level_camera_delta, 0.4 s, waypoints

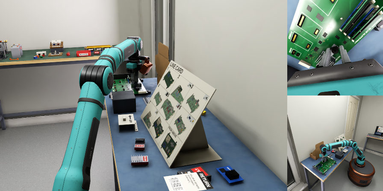R -64 514 1631, 0 100 0, 47 0 88, 29. Base. Camera 1422, -1 35 94, 100 2 0

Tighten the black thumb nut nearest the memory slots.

R501501500501379500500 B500500500
